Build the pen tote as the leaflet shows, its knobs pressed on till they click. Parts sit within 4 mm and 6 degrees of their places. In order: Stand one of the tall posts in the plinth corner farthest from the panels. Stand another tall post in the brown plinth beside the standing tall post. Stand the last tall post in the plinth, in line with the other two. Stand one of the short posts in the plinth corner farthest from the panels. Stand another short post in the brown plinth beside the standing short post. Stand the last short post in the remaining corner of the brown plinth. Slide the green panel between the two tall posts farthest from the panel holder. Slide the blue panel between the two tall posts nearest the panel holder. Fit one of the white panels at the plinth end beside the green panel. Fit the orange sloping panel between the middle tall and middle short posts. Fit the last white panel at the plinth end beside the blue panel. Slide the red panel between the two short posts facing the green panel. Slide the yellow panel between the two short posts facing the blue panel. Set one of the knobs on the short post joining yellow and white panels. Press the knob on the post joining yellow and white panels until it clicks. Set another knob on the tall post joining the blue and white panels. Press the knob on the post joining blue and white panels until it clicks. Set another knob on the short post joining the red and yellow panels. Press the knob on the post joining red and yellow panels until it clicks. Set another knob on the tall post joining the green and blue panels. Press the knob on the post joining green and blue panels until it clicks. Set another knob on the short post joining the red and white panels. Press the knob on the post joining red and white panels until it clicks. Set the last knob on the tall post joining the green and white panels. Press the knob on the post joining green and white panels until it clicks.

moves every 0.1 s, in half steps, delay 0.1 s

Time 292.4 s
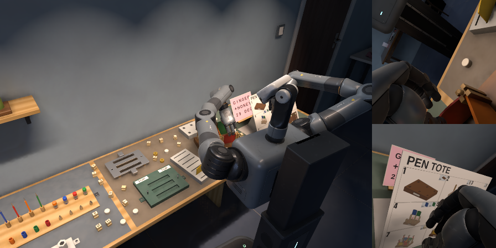C534 R632689569500600500512500599015t517531624i525563625m506562625r487541566e695624486 L572720555530595506470503595025t516474623i525432624m506433625r487459563e529662495

L454486439499488499500i500501500e373484463
L446494426499488499500e377494450
L439500416500488500500e379492437
L437508411500484500500e386494425
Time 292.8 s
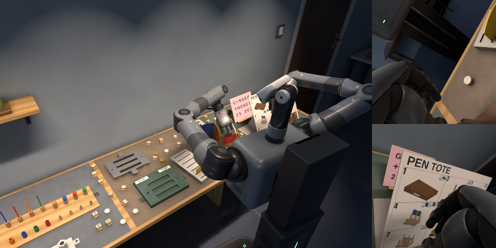C534 R632689569500600500512500599015t517531624i525563625m506562625r487541566e695624486 L563716544529595509463503593025t516474623i525432624m506433625r487460567e504658487

L438510409500478497500e394494413
L437512408500476500500e406490408
L435512409500478500500e420486402
L437512411500478500500
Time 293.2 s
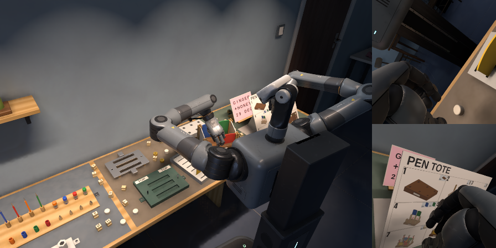C534 R632689569500600500512500599015t517531624i525563625m506562625r487541566e695623487 L550718525527595515449501586025t516474623i525433624m506433625r487460567e481656469

L439516414500478500500
L442522419500482500500
L448528428500488500500e471488414
L463530452e483496443
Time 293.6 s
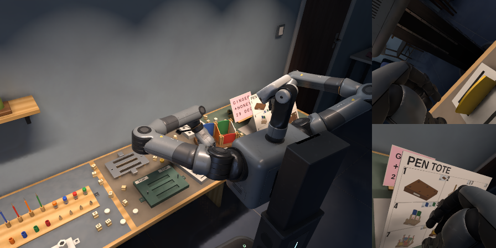C534 R632689569500600500512500599015t517531624i525563625m506562625r487541566e695623487 L537721506524595520436500577025t516474623i525433624m506433625r487460567e468654446

L483526477e494504480
L494516491497500500500
L499506499
hold
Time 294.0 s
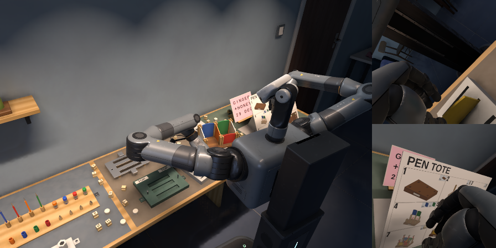C534 R632689569500600500512500599015t517531624i525563625m506562625r487541566e695623487 L532727499524595520435501576025t516474623i525433624m506433625r487460567e466654438

hold
L500508500t500497500i500502500m500503500
L499518501501500501500t500495500i500503500m500505500
L499526501m500505500
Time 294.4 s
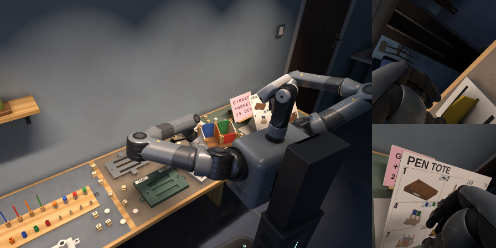C534 R632689569500600500512500599015t517531624i525563625m506562625r487541566e695623487 L532728499524595519434501575023t516473623i525434624m506434625r487460567e466654439

L499530501t500496500i500503500m500505500
L499528499t500496500i500503500m500505500
L499522499t500496500i500503500m500505500
L500510500t500496500i500503500m500505500
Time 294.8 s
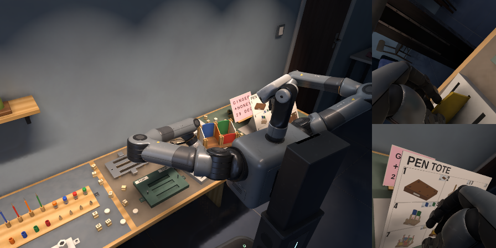C534 R632689569500600500512500599015t517531624i525563625m506562625r487541566e695623487 L532734499523595520434500575012t517468623i525437624m506440625r487460567e466657439

Lt500496500i500503500m500505500
L500500500t500496500i500503500m500505500
Lt500496500i500504500m500505500
Lt500499500i500504500m500501500
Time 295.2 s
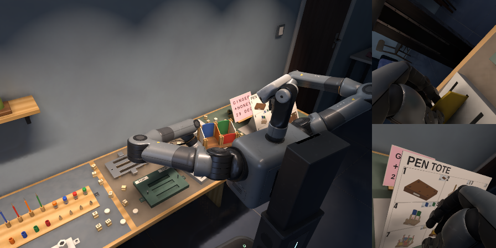C534 R632689569500600500512500599015t517531624i525563625m506562625r487541566e695623487 L532735499523595520434500575004t516464624i525441624m506446625r487460567e466658440

Lt500501500i500504500
Li500504500
Li500504500
L500498500t501498499i500502500m500502499
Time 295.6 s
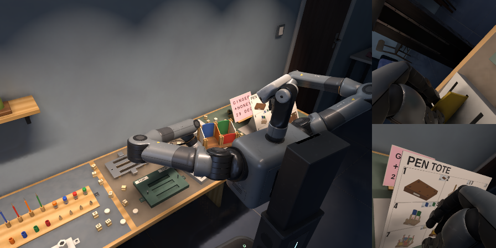C534 R632689569500600500512500599015t517531624i525563625m506562625r487541566e695623487 L532735499523595520434500575003t516465624i524445625m506446625r487460567e466658440

L500486500t502488496i500503498m500506497r500500499
L500470500t503478492i499507496m500510495r500500497
L500458500t503473489i499511495m500512494
L503452503m500512493r500500497
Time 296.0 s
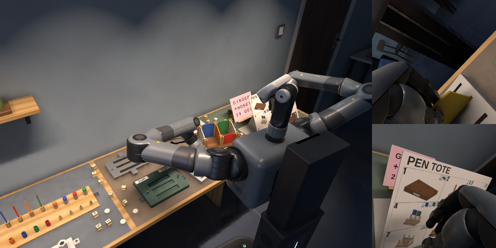C534 R632689569500600500512500599015t517531624i525563625m506562625r487541566e695623487 L531730499523595520434500575000t517462623i524446624m506447624r487460565e466656439

L511446525500502500500t503477490i499512495r500500497e507478521
L518442552500508500500r500500497e517482554
L529444578500518500500r500500497e528494582
L535450592500526500500e542502602
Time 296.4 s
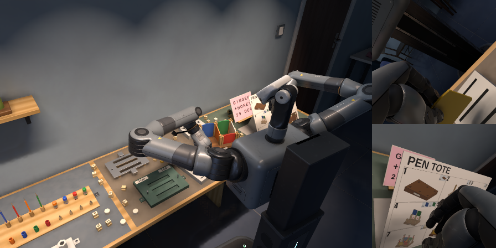C534 R632689569500600500512500599015t517531624i525563625m506562625r487541566e695624487 L534719507524595519438500578000t517461623i524445624m506447624r487460561e467652443

L536454599500532500500r500499497e558502612
L536456599500532500500e570500611
L536458599501532499500e580494601
L536462599503530500500r500499498
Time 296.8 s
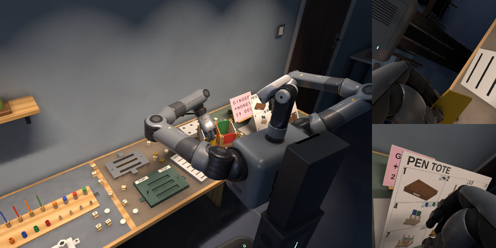C534 R632689569500600500512500599015t517531624i525563625m506562625r487541566e695624486 L542709528528595513457501590000t517461623i524445624m506447624r487459558e479653466

L535474595501524501500
L531490585501516501500
L518512552
L506530520
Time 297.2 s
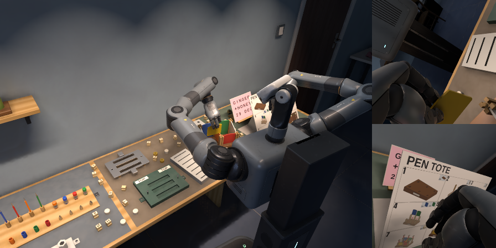C534 R632689570500600500512500599015t517531624i525563625m506562625r487541566e695624486 L549705546530595508472501596000t517461623i524445624m506447624r487458557e500653485

L497524503
hold
hold
hold
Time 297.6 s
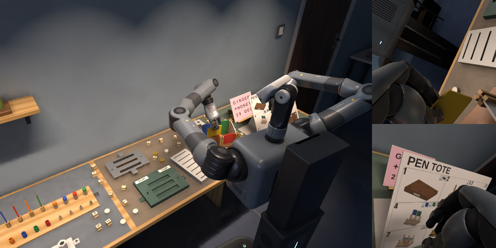C534 R632689569500600500512500599015t517531624i525563625m506562625r487541566e695624486 L549708547530595509472500596000t517461623i524445624m506447624r487458557e503655487

L500502500500500500500
L499506499497504500500
L500508500497508500500
L501510501497510500500
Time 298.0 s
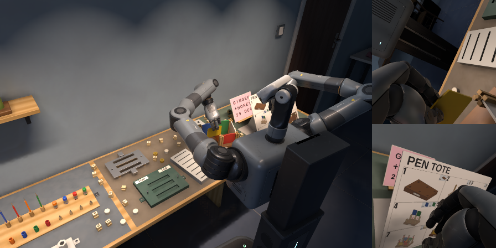C534 R632689569500600500512500599015t517531624i525563625m506562625r487541566e695624487 L549709547530595507474501596000t517461623i524445624m506447624r487458557e503655487

L501512501497508500500
L500512500499504501500
L499512499
L499510499t502478490r500499500e501498501
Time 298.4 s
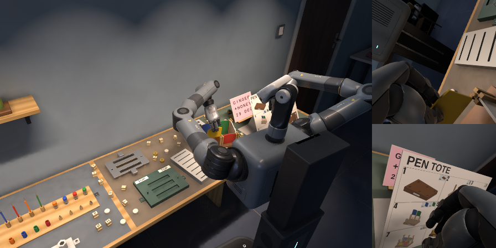C534 R632689569500600500512500599015t517531624i525563625m506562625r487541566e695624487 L549712547530595505478502598000t517461623i524445624m506447624r487458557e506657488

Re500498497 L500510500e506498503
L499510501
L500510500
L500506500
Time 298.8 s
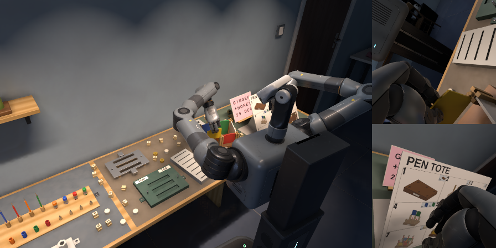C534 R632689569500600500512500599015t517531624i525563625m506562625r487541566e695623486 L549714547530595505478502598000t517461623i524445624m506447624r486457557e506657488

hold
hold
hold
L500512500
L499528499
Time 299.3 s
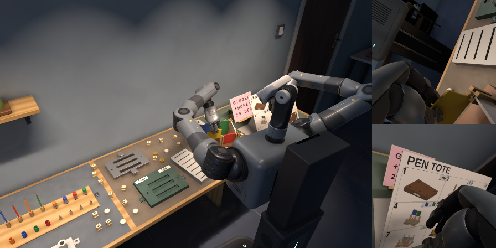C534 R632689569500600500512500599015t517531624i525563625m506562625r487541566e695623486 L549714548530595505478502598000t517461623i524445624m506447624r486457557e506657489

L499544499
L500552500
L500546500
L501534499
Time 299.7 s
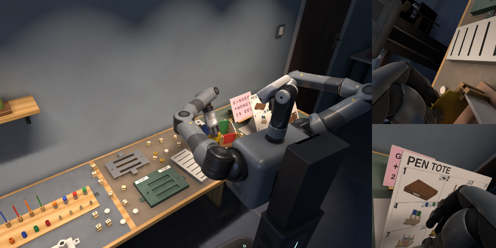C534 R632689569500600500512500599015t517531624i525563625m506562625r487541566e695623486 L549723548530595505478502598000t517461623i524445624m506447624r486457557e507662489

L500520500e506504503
L500512500
L500504500
hold
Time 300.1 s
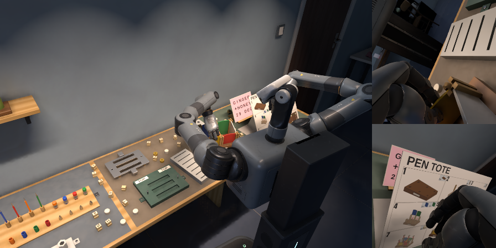C534 R632689569500600500512500599015t517531624i525563625m506562625r487541566e695623486 L549728548530595505478502598000t517461623i524445624m506447624r486457557e508664489

hold
Lt501489496i499507497m500506497
L500500500t501500500i500501500m500501500
Lt500501500i500499500m500499500
L500498500t500501500i500498500m500498500
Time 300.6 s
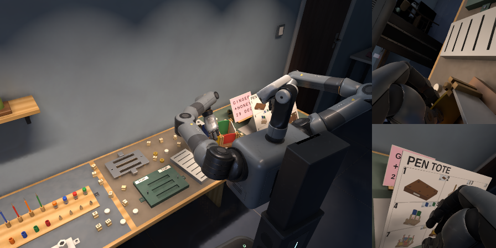C534 R632689569500600500512500599015t517531624i525563625m506562625r487541566e695623486 L549728547530595505478502598000t517462623i524445624m506447624r486457557e508664489

L500494500t500501500i500497500m500497500
L500490500t500502500i500497500m500497500
L499484499t500509500i501491500m500489500r500501504
L499478499t500514500i501486500m500485500r500501505
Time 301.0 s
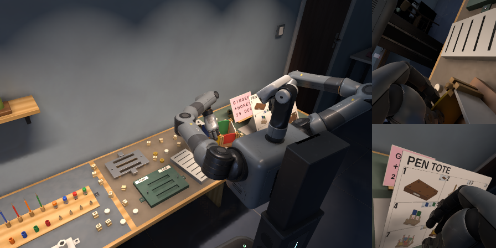C534 R632689569500600500512500599015t517531624i525563625m506562625r487541566e695623486 L549727548530595505478502598004t517464623i524442624m506444624r486457557e508663489

L497464497t500518500i502482500m500481500r500501505
L487454490m500486500r500501505
L462460467499492501500r500501505e439472470
L435476443499486504500r500501504e411472447
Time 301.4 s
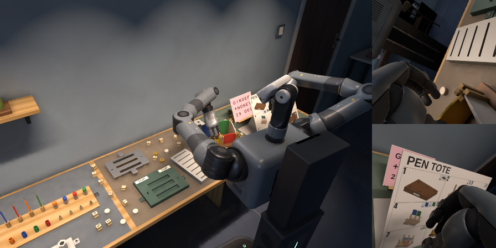C534 R632689569500600500512500599015t517531624i525563625m506562625r487541566e695623486 L548720547530595505478502598039t517481623i526425624m506426624r487458562e505660488

L418490429499484504500
L414502425497486503500
L415510426494484503500r500500501e424492423
L415512426493482504500e432490418
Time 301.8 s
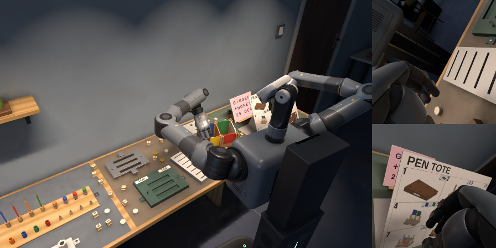C534 R632689569500600500512500599015t517531624i525563625m506562625r487541566e695623486 L532717533526596507468502595045t517484623i526423624m506422624r487459566e486656474

L417512428494482506500e441492418
L415514426496480504500e448490416
L417512428496480504500e456488414
L417512428494480506500e465490419
